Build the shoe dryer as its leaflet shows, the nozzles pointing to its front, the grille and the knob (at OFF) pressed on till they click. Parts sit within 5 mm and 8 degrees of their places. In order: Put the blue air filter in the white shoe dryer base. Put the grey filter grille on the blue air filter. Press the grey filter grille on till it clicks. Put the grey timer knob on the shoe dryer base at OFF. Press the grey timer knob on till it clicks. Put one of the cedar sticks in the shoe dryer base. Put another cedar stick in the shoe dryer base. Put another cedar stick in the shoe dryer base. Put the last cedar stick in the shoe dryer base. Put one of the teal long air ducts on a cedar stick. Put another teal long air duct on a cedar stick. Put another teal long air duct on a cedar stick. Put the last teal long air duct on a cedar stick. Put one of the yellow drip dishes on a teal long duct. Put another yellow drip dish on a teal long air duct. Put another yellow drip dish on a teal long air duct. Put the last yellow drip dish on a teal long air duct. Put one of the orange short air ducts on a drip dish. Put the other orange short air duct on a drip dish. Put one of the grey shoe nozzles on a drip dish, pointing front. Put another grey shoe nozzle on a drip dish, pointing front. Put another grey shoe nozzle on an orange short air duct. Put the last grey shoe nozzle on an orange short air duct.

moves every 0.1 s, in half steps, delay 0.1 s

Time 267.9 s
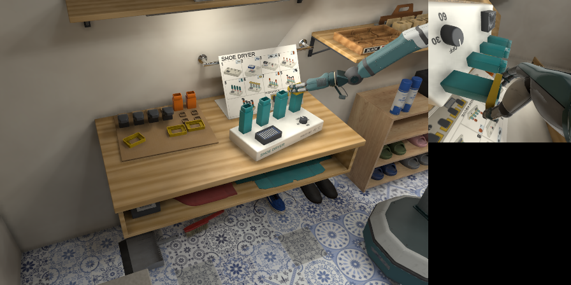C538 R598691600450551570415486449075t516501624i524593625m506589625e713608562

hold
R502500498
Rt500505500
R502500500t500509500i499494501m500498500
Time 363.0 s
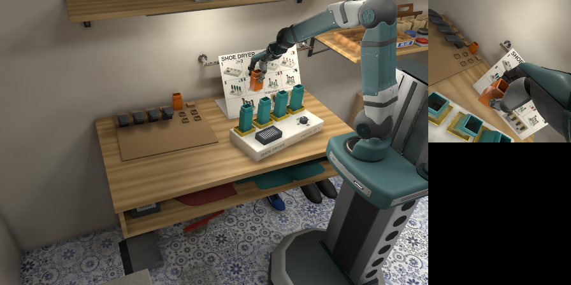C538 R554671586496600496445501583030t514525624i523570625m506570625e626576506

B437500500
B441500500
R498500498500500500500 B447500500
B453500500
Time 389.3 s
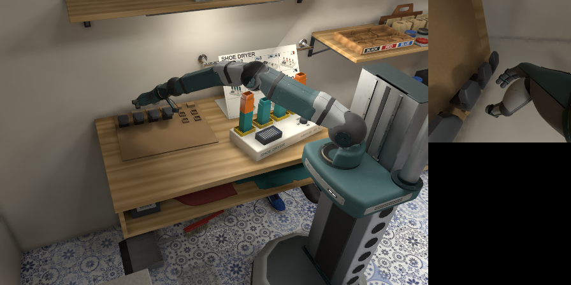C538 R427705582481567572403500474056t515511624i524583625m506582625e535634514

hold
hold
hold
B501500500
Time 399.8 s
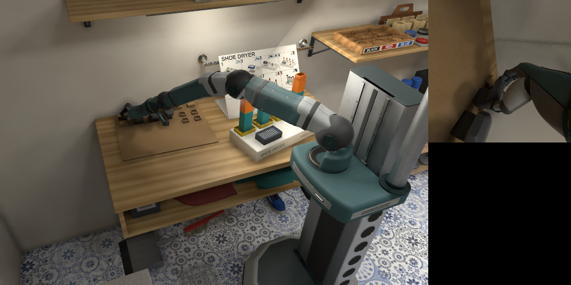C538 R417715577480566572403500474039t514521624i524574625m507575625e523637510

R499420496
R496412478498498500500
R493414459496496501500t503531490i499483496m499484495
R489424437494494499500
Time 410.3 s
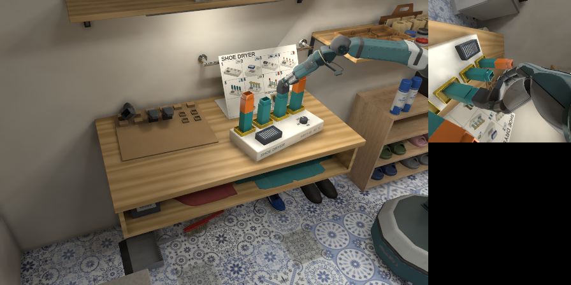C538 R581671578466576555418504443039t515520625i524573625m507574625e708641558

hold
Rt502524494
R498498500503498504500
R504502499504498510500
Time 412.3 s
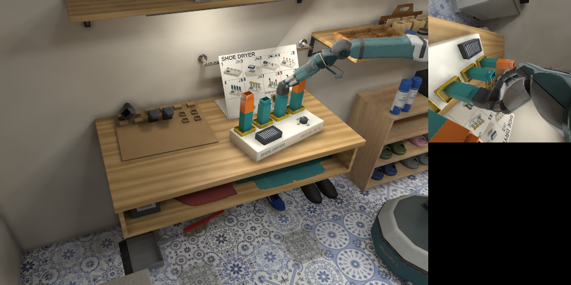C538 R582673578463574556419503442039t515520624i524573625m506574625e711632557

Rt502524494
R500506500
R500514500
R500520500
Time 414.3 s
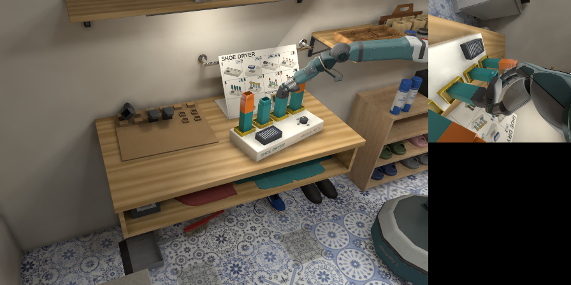C538 R582676578463574556419503442054t515512625i524581625m507581625e711631557

R503430508t500499500i500501500m500501500
R513440530502504502500i500502500m500502500
R532470566503506504500
R544494590505510505500t500499500
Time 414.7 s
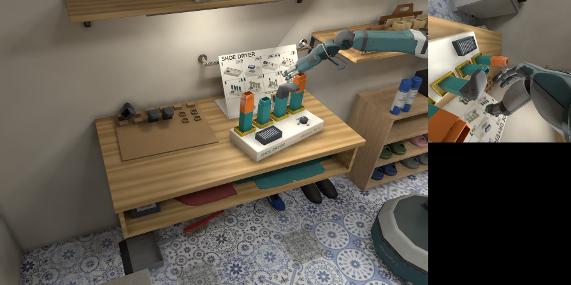C538 R584664583463573557418503443055t515512625i524582625m507582625e712629558

R547506597507510507500
R547512595507510507500
R547512597507512507500
R548510599507512505500
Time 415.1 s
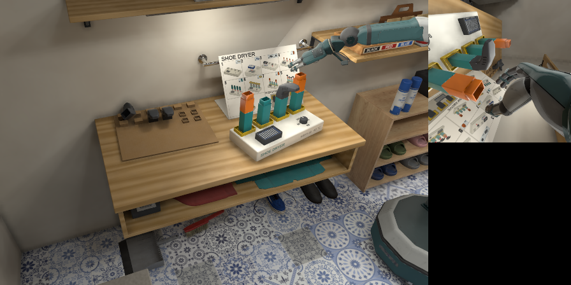C538 R595665606465568564413501451056t515511625i524582625m507583625e722612566

R548510599507512505500
R545512594507512505500
R542512590507512505500
R533516571505510505500
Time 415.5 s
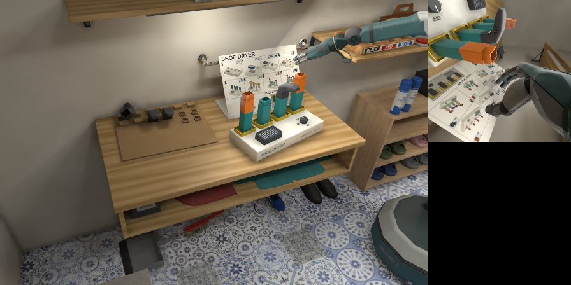C538 R604667624467564570409500458056t515511625i524582625m507583625e726609571

R519526541
R509524517502502500500
R503512506
hold
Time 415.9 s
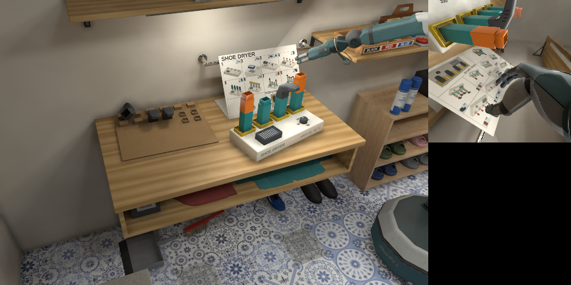C538 R607672631469562572408499461056t515511625i524582625m507583625e727609574

hold
hold
B502500500
B506500500
B511500500
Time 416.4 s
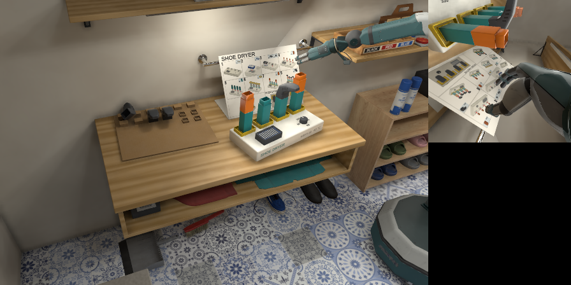C538 R607672632469562572408499461056t515511625i524582625m507583625e727609575

B517500500
B524500500
B530500500
B535500500
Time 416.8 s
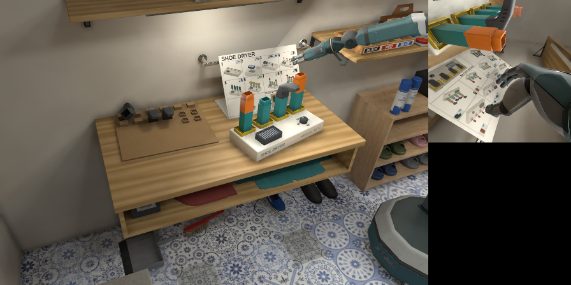C538 R601671629469562572408499461056t515511625i524582625m507583625e720609572

B539500500
B544500501
B549500501
B554500500
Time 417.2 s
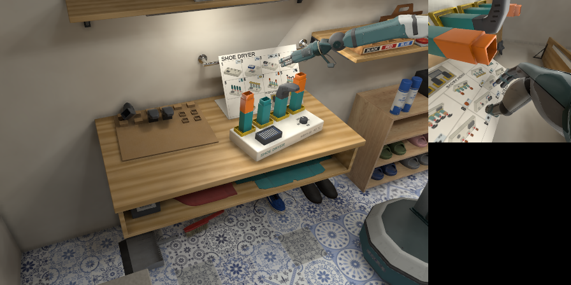C538 R583672622469562572408499461056t515511625i524582625m507583625e700609564

B558500500
B561500500
B564500501
B567500501
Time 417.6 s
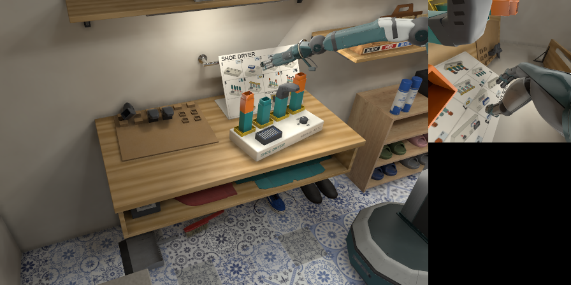C538 R563672614469562572408499461056t515511625i524582625m507583625e682609557

B570500501
B572500500
B573500500
B574500500
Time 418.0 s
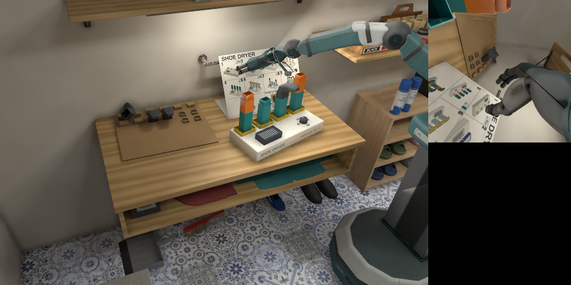C538 R531672601469562572408499461056t515511625i524582625m507583625e647609543

B574500500
R500500500 B574500501
B574500501
B574500501
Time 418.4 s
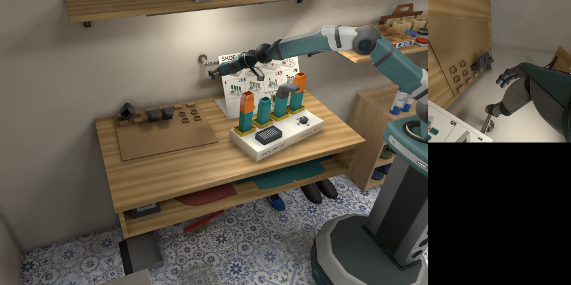C538 R501672589469562572408499460056t515511625i524582625m507583625e617609531

B573500500
B570500500
B568500500
B565500501
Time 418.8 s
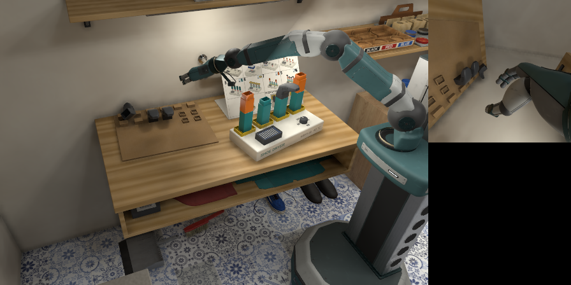C538 R472672577469562572408499460056t515511625i524582625m507583625e588609520

B562500501
B559500500
B555500500
B550500500
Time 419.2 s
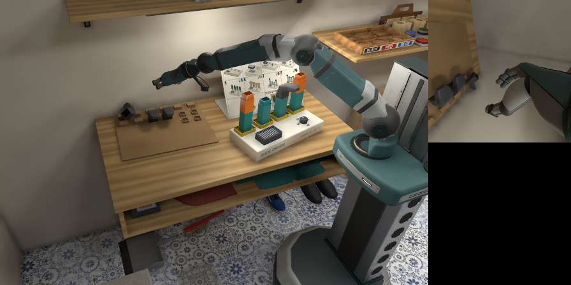C538 R447672567469562572408499460056t515511625i524582625m507583625e565609510

B546500500
B541500500
B536500500
B531500501
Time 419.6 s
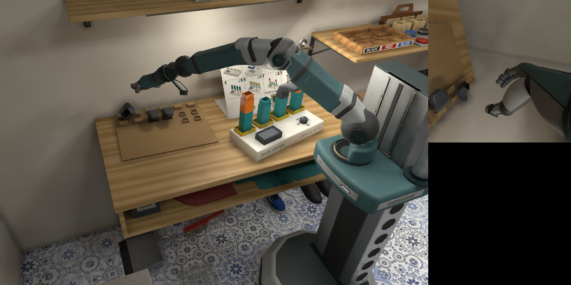C538 R429672560469562572408499460056t515511625i524582625m507583625e548609503

B526500501
B520500500
B513500500
B507500500
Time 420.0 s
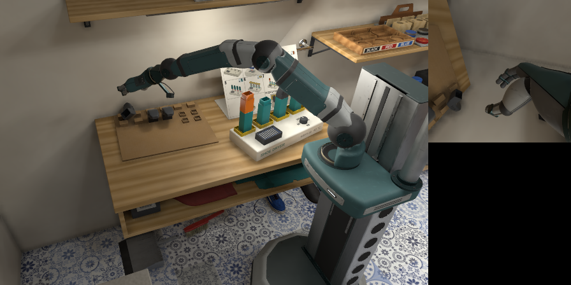C538 R420672556468562572408500460056t515511625i524582625m507583625e540609500

hold
hold
hold
hold
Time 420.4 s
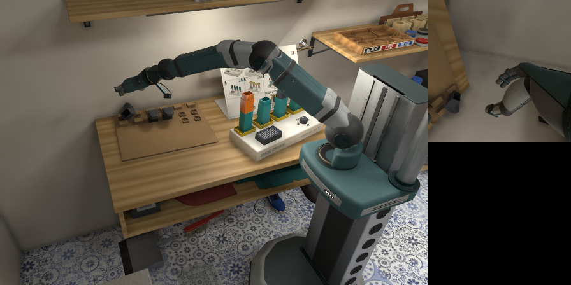C538 R419672556468562572408499460056t515511625i524582625m507583625e539609499

hold
R506512509500502500500
R512526520
R516544534500506500500
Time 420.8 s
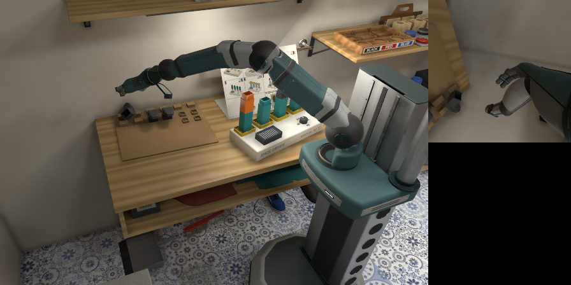C538 R420674558469562572408499461056t515511625i524582625m507583625e539610500

R520556543500506500500
R525566550500508500500
R528568554500508500500
R530572556500508500500
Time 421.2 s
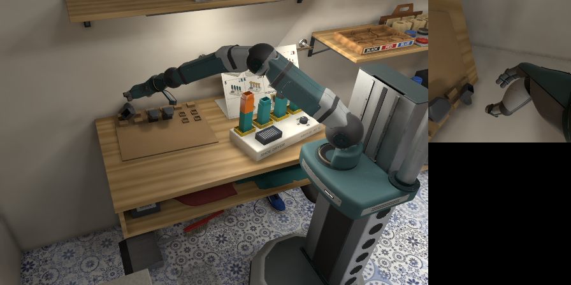C538 R425686566473562574406499466056t515511625i524582625m507583625e538614504

R530570556502508500500
R527566552500508502500
R524558547500508502500
R518544535500506500500
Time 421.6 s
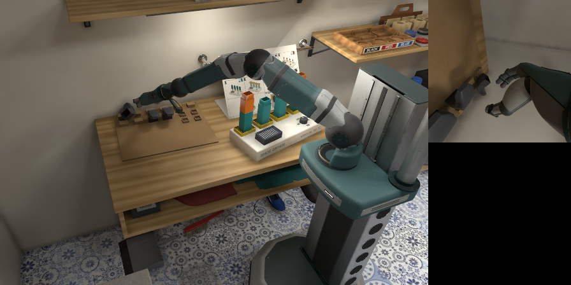C538 R431702579478562575404499472056t515511625i524582625m507583625e536623511

R512528524
R506514511
hold
hold
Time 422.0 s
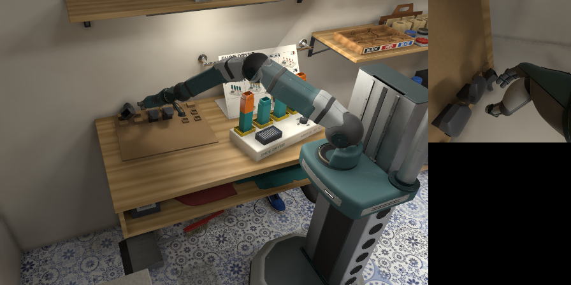C538 R433706582479562576403499474056t515511625i524582625m507583625e536625513

hold
R500498500500500500500
hold
R500498500
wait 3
R498512500498500500500
R498526500498502498500
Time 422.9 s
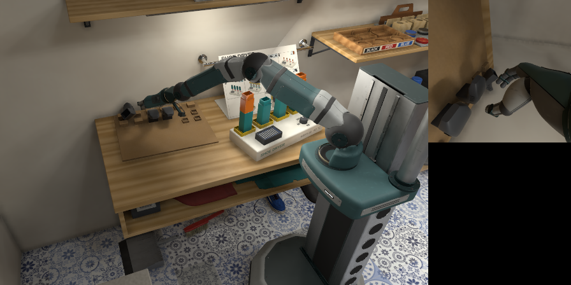C538 R433706582479562576403499474056t515511625i524582625m507583625e536625513

R498540500
R500546500
R500538500500500500500
R500528500
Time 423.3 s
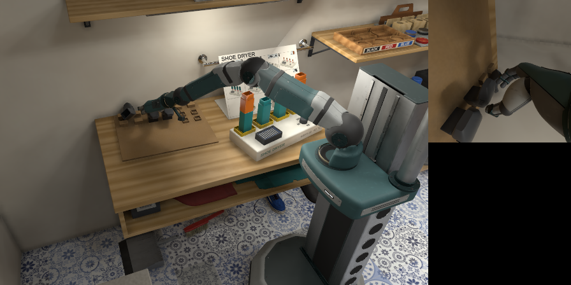C538 R432713582480563575403500474056t515511625i524582625m507583625e534630514

R500514498
hold
hold
Rt500506500i500494500m500494500
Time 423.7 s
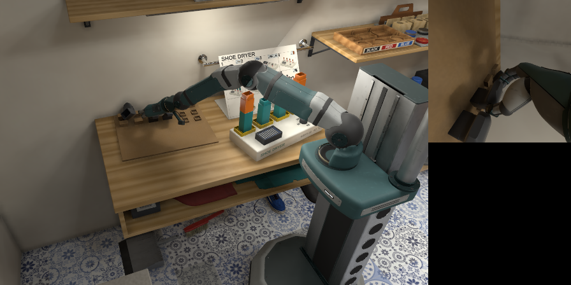C538 R432717582480563575403500474056t515511625i524582625m507583625e534633515

R500500500t500512500i500488500m500488500
Rt500512500i500488500m500488500
Rt501508499i499497500m500497499
Rt502519495i499494498m499494497
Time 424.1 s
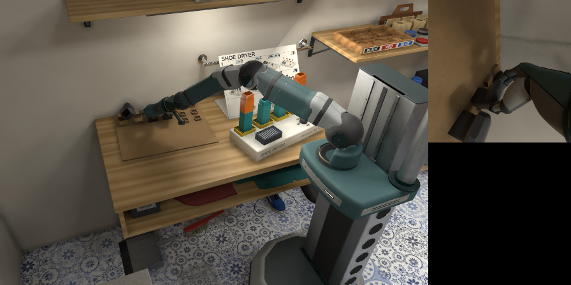C538 R432717582480563575403500474041t515517625i524573625m507574626e534633515

Rt503532490i498488497m499488495
Rt503532490i498486497m499486495
Rt503533490i498483497m500483495
hold
hold
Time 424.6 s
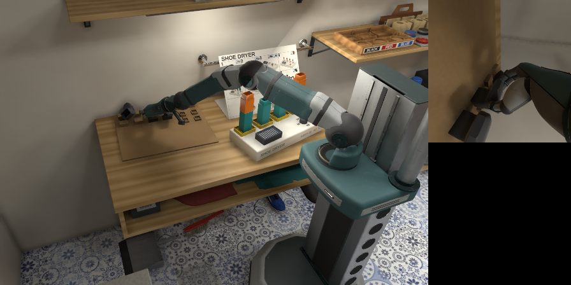C538 R432717582480563575403500474039t514520624i523573625m507574625e534633515

Ri499484496
R500496502
R500484502t503531490i499485496m499485495
R500466500
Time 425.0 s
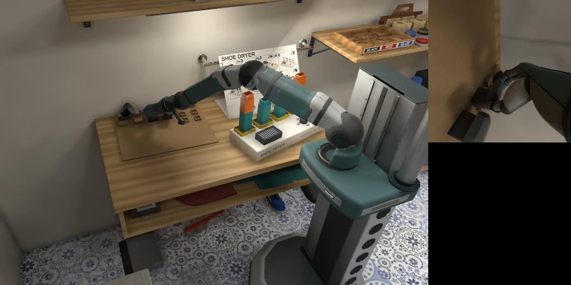C538 R432716582480563575403500474039t514520624i524573625m507574625e534633515

R501442492t503530491i498486496
R501426482498498500500
R502424455496498501500
R502430431494494499500t504531491i498485497m499484495
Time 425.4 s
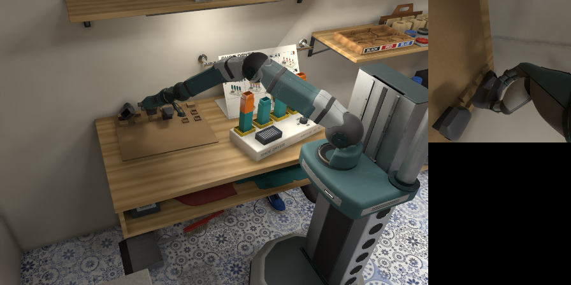C538 R432702577479564574404499473039t515520624i524573625m506574625e537621511

R502434418494494499500t504532490
R502436416492494499500
R502436418492494499500
R502434416494492499500
